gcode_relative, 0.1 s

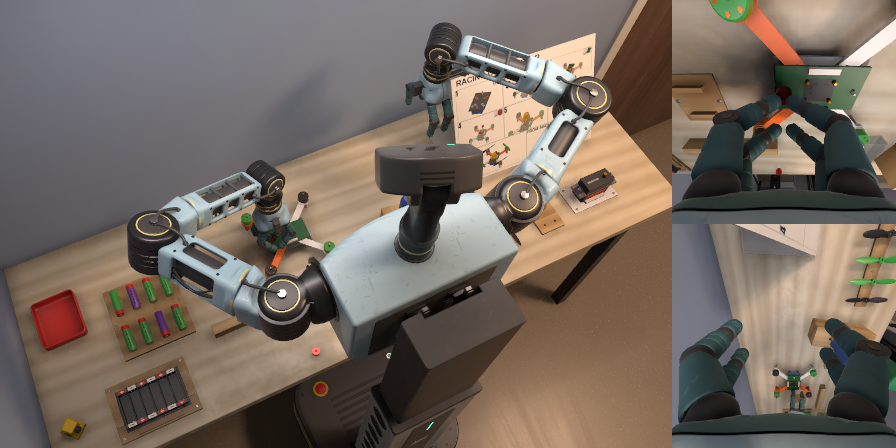R 422 -281 270, 0 0 -100, -100 1 0, 85, tips 19 -51 131, 19 50 131, -19 51 131, -19 -50 131. L 368 139 69, -16 1 -99, -3 -100 -1, 4, tips 18 10 131, 19 -11 131, -19 -10 131, -19 10 131. Base. Camera -325 367 1477, 42 -24 -88, -45 -89 3

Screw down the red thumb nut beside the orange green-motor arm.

T1 G91 G1 X0.0 Y0.0 Z0.0 A0.0 B0.0 C0.0 S85.2
T2 G91 G1 X2.2 Y3.1 Z-0.1 A-0.3 B0.1 C-12.0 S6.9
